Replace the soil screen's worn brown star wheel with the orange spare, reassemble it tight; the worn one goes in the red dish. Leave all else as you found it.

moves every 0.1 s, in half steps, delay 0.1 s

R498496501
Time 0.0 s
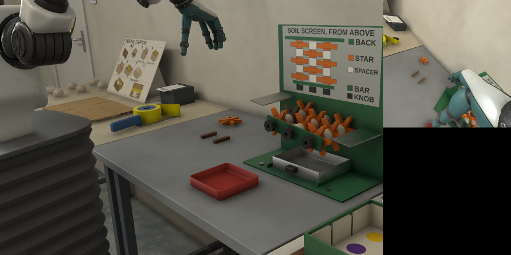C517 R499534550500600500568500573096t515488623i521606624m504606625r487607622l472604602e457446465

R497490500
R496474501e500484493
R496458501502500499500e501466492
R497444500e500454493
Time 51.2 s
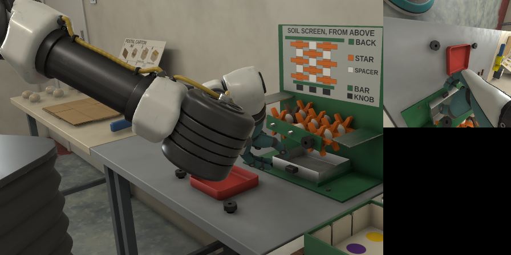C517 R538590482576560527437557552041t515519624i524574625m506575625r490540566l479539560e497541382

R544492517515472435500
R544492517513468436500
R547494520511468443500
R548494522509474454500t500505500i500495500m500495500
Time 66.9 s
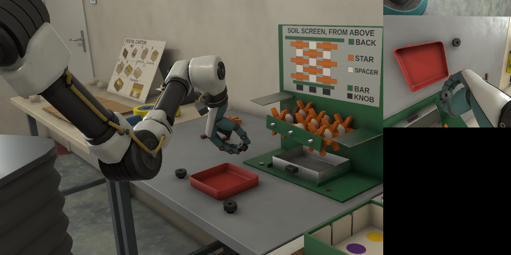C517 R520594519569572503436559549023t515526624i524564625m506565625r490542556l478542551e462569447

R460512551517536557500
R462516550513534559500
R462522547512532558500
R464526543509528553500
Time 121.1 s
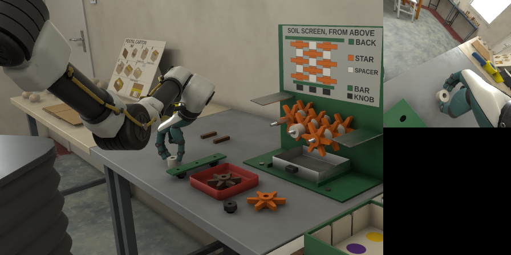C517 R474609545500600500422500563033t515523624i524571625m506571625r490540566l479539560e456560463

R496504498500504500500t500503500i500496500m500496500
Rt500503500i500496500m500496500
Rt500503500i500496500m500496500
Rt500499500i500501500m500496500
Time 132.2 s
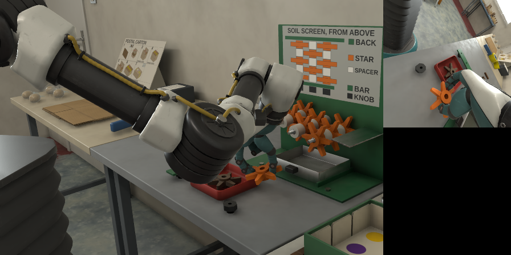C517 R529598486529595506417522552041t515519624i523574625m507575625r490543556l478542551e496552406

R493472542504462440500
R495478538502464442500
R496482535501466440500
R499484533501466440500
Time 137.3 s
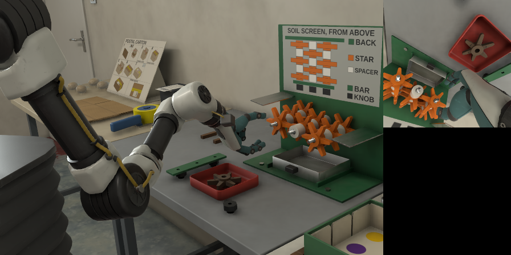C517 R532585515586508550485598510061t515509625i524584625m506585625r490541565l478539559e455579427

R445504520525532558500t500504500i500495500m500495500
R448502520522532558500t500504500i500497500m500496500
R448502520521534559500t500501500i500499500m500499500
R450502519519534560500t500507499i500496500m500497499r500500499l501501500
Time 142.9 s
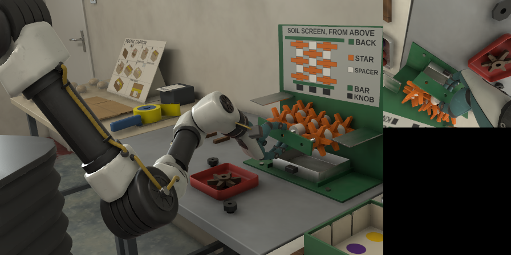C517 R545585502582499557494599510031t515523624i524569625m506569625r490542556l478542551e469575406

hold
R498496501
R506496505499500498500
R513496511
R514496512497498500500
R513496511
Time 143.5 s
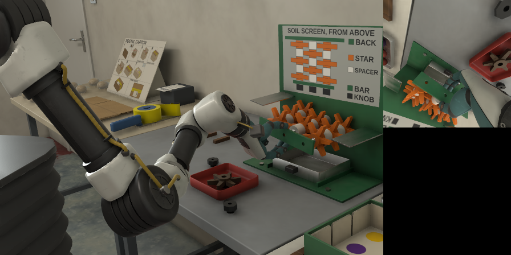C517 R546585502582499557494599510031t515523624i524569625m506569625r490542556l478542551e470574408

R510496507
R506496505
hold
R498496501
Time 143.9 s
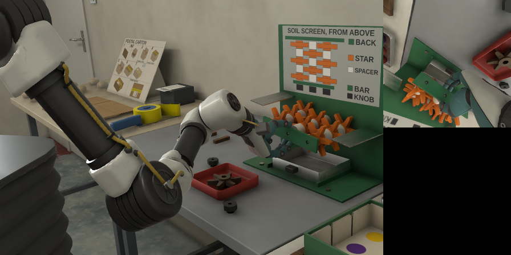C517 R549585504582500558494599509031t515523624i524569625m506569625r490542556l478542551e471574410

hold
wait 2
R505496504
R510496507
R511496509
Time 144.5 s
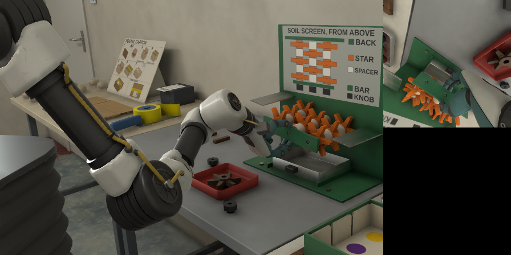C517 R549585505582500558494599509031t515523624i524569625m506569625r490542556l478542551e471574411

R507496507
hold
hold
hold
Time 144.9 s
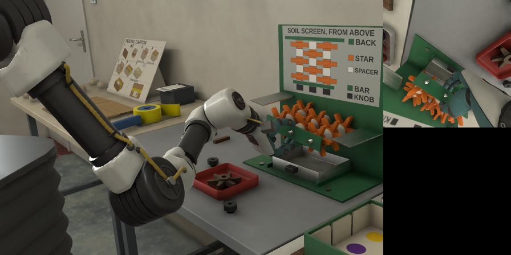C517 R551585506582500558494599509031t515523624i524569625m506569625r490542556l478542551e472573413

R499496498503500500500t501516496i499492498m500493497r500501500
R499496498504500502500t500505499i500497499m500497499
Rt500499500i500501500m500501500r500499500
Rt500497500i500503500m500503500r500499500
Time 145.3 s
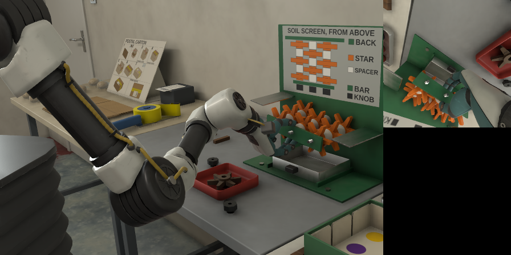C517 R551585506582500558493599510032t515523624i524570625m506570625r490543556l478542551e472573413

Rt500495500i500505500m500505500
Rt500494500i500507500m500507500r500500503l500499501
Rt500496500i500505500m500505500r500499504l501498505
R492498496i500502500m500502500r500499507l500499504
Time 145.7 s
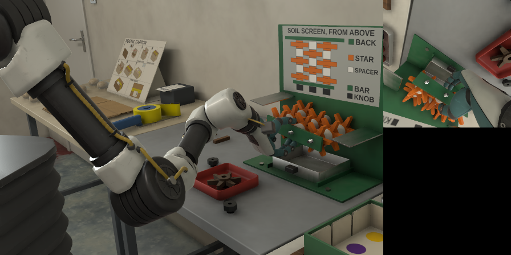C517 R551585506582500558493599510045t515517624i524577625m506577625r490541558l478541552e472573413

R478498486l500499502
R462496475503502508500r500500504l500500502
R456494470504508526500l500500503
R455494468507516547500r500500502
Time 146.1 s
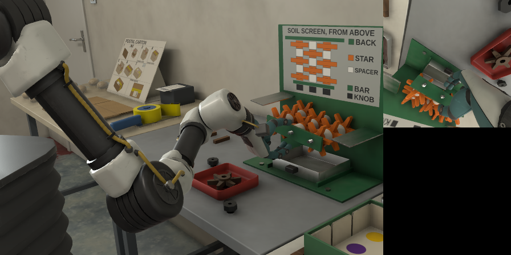C517 R547585503582502557489599512047t515516624i524577625m506577625r490540565l478540557e471573409

R459496470506520560500
R460500472505522565500t500502500i500499500m500499500l501499501
R462502471502522565500t501508499i500496500m500496499r500500499
R462502468500522564500t500502500i500499500m500499500r500499500
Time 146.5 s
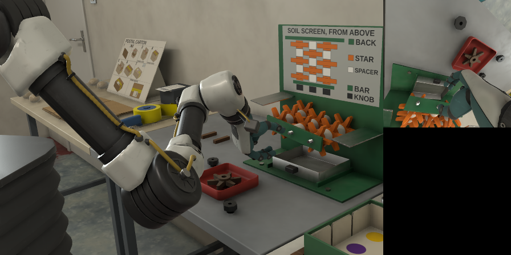C517 R539586497582534547454586519045t515517624i524577625m506577625r490540566l478539559e479568403

R463502465496522562500t500509499i499496500m500495499r500500499l500500499
R463504465495522561500t500498500i500499500m500499500r500500501l500500501
R460506465492522560500l500500501
R459508463491520559500t500496501
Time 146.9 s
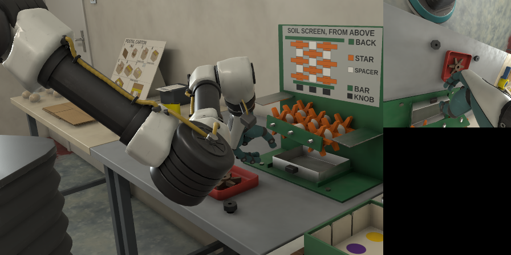C517 R531589489567566534426562526037t515522624i523574625m506573625r490540566l479539559e492555397

R459510460488520558500
R457514457485522561500
R453520452481522563500
R449524450480520561500
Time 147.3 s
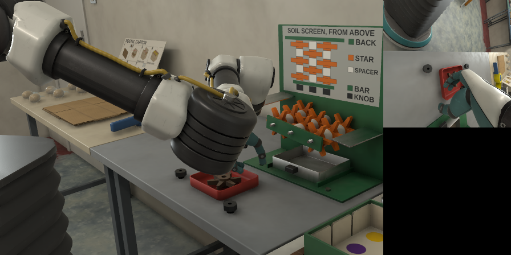C517 R522593480539590519411531534040t515519625i524574625m506574625r490540567l479539560e500541392

R450526452480518554500
R458528459481514546500
R468530469486510532500
R477524482492504520500
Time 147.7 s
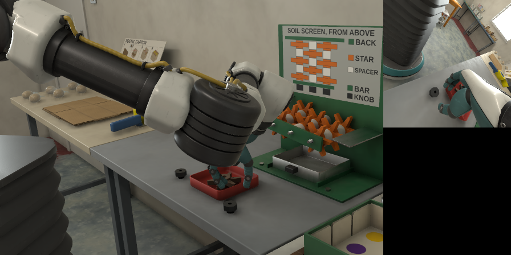C517 R512600471506600503409504541040t515519625i524574625m506574625r490540567l479539560e501538390

R489512491494502509500
hold
hold
hold
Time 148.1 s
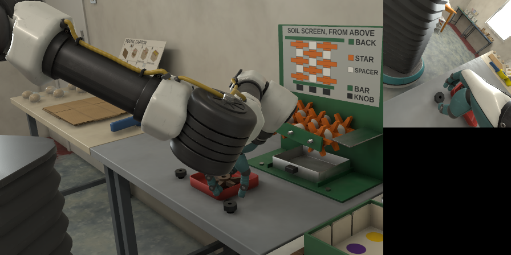C517 R509602469500600500410500543040t515519625i524574625m506574625r490540567l479539560e500541391

hold
R498498501
hold
R498498501
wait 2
R498516501502498499500
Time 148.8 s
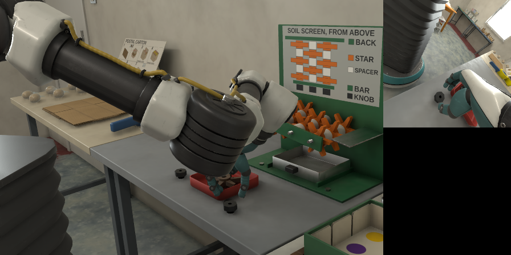C517 R510603469500600500410500543040t515519625i524574625m506574625r490540567l479539560e500542391

R498534501502496499500t500506500i500495500m500496501
R496542501500496500500
R496534501t500506500i500495500m500495500
R498518501500502500500t500505500i500495500m500494500
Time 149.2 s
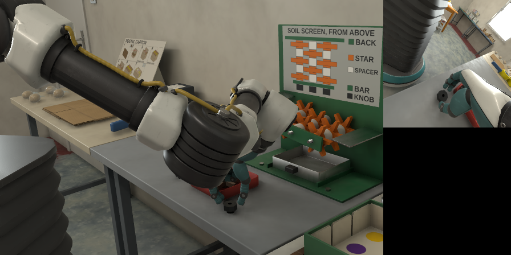C517 R510608469500600500409500541032t515524625i524570625m506571626r490540567l479539560e497547393

R500506500500504500500t500505500i500495500m500494500
R499498498t499500500i500495500m500499500
Rt500508498i499497499m500497498r500500499l500500499
Rt501517495i499495498m500493497r500500497l501500497
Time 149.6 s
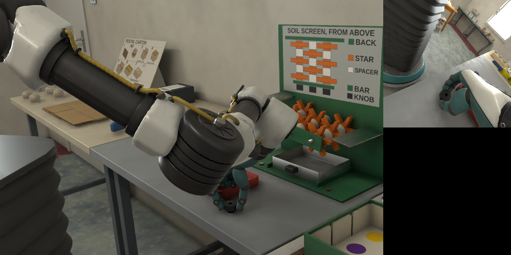C517 R510611469500600500409500542026t515526625i524566626m506567626r490540567l479539560e495550394

Rt503524492i499492497m500490496
Rt502522493r500500497l501501497
R498486501500500497500i498490497m499489496r500500497
R500470503501498494500r500500497l500500498
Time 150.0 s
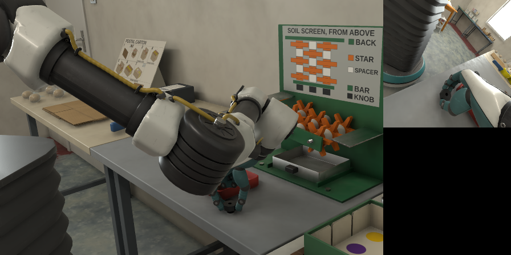C517 R510611469500600500409500542023t515529624i524566625m507567625r490540563l479539557e495549393

R504458509506494481500r500500497l500500498
R511456519512484462500
R518460524513478446500r500500497l500501498
R520464528514474441500
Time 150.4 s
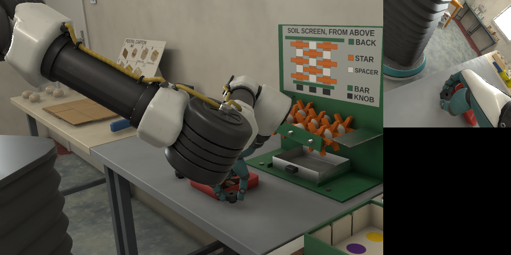C517 R511605471513599504408510538023t515529624i523566625m506567625r490540560l479540554e498544390

R520470528511474440500
R520476528506474444500r500501499l500501498
R519480526503476449500
R520482525501476450500
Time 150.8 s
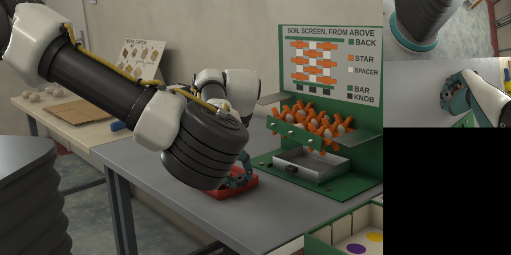C517 R517599477548586517413544524023t515529624i523566625m506567625r491540558l479541552e496548390

R520482525499476451500r499501499
R519484523495476452500
R521484522493476453500
R521486522492478454500r500502499
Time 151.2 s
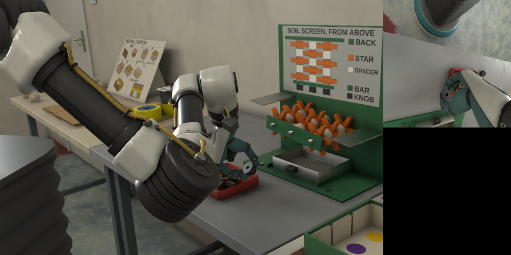C517 R522595482570566527430570511023t515529624i523566625m506567625r490541557l478541551e484563397

R524486522488478452500
R522486524486476451500
R524486527483474448500
R527484527479474446500
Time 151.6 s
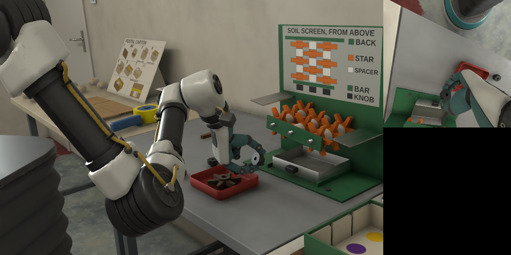C517 R528591487583543536455589496023t515529624i523566625m506567625r490543556l478541551e470574407

R534484530473472443500
R535484531472472441500
R538484532469474443500
R539484534469478446500
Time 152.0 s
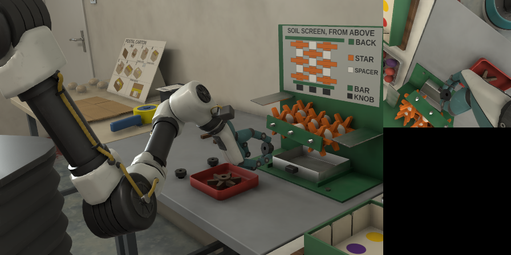C517 R534588493586518547493597476023t515529624i523566625m506567625r490543556l478541551e459579414

R537486530473482456500
R532492527481488470500
R523494518491494484500
hold
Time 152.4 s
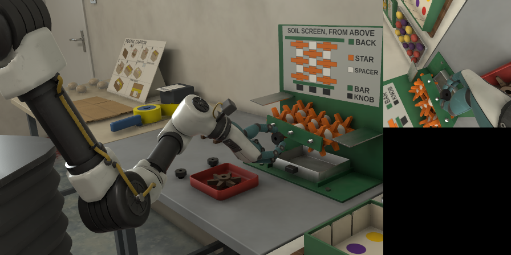C517 R542585500583501556526588460023t515529624i523566625m506567625r490543556l478541551e457580419

hold
R499496498500500500500
hold
R500496500
R506496505
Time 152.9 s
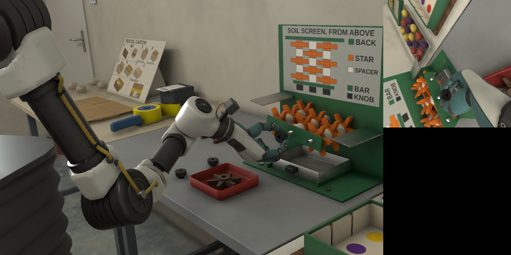C517 R543584501582500557528587459023t515529624i523566625m506567625r490543556l478541551e458579420

R513494508499500498500
R517494510
R514496509
R510496507
